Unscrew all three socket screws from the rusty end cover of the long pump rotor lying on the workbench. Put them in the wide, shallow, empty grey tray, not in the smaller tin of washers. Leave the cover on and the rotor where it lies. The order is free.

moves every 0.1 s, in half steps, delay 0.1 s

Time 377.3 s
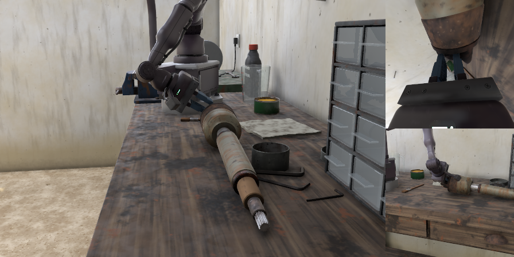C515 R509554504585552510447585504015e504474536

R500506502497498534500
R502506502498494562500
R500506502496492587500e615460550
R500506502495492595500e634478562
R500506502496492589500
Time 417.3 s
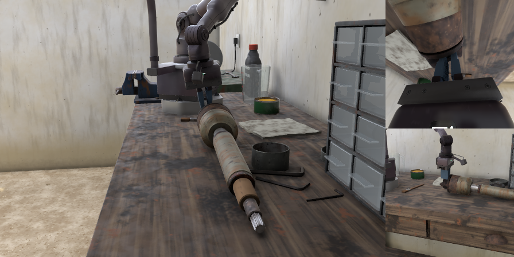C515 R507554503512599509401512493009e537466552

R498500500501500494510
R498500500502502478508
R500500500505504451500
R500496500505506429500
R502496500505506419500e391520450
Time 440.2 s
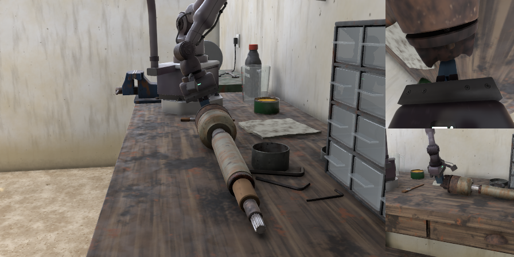C515 R510562511534594498406534492000e529462549

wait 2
R500500496
R499500492
R501500492
R501500490
R501500488
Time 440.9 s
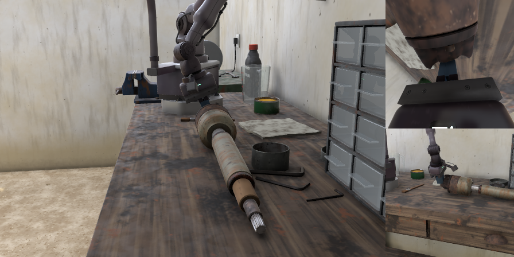C515 R510562510534594499406534492000e528462549

hold
hold
hold
hold
R500498498
R500498502
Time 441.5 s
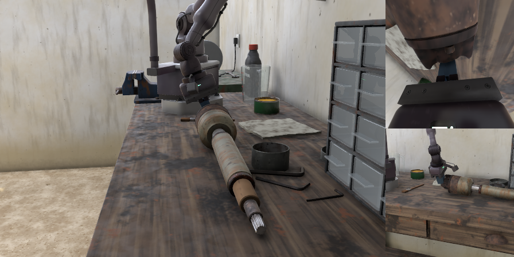C515 R510563510534594499406534492000e528462548

R501498506
R501500510
R499500508
R499500506
hold
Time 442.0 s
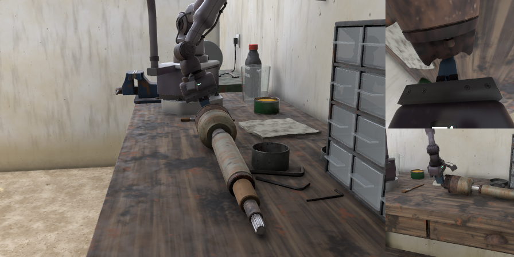C515 R510562511534594498406534492000e528461549

hold
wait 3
R498492500
R494482501
R488470499e501486510
R484460499
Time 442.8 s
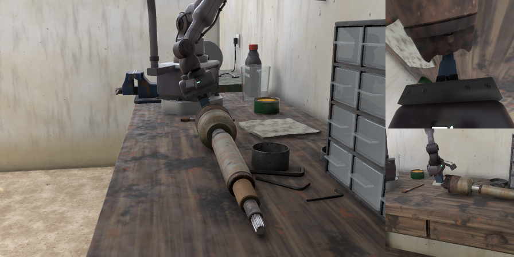C515 R509560512534594498406534492000e528460550

R484452496504498498500
R483452490506498497500
R487470491504500498500
R496490498
hold
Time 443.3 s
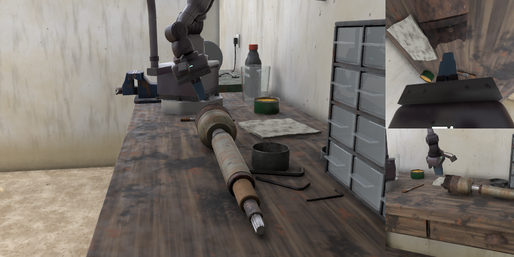C515 R505549510536593500407536493000e526455552

R500500500
R498500496502498500532
R492490483507496493500
R487482471513496487500
R487488465514496483500
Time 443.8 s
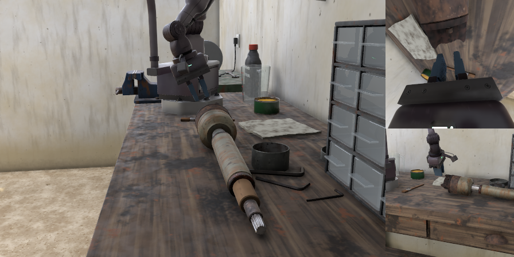C515 R504548508538593503408538492031e524456551

R489498467512498481500
R492502477508498483500
R497504484503500488500
hold
R500502498
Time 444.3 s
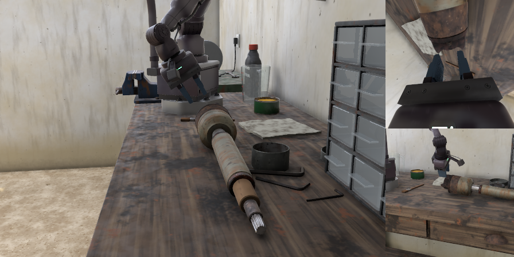C515 R501547501551585513415552495032e515463543

R500500500500500500500
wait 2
R502508500500500498486
R506516499500500496500
R510522501501500494500
R512524501501500494500
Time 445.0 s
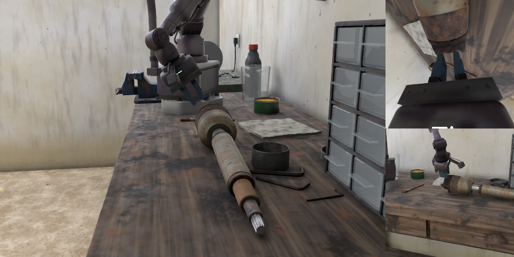C515 R502550501553584513416554495018e514464542

R512522501e507516493
R510516501
R506510503
R504506502
hold
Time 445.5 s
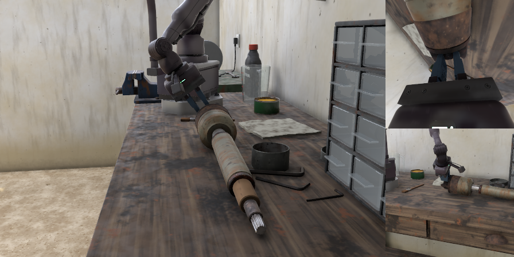C515 R505554501555582513417556495018e515467541

R502502500
hold
R500500500
hold
hold
R500498500
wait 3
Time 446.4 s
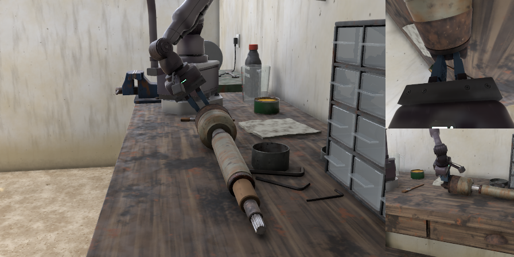C515 R505554501555582514417556495018e515467541

R498500500500500500482
hold
hold
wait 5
R500504500500502500500
R502506500500504500500
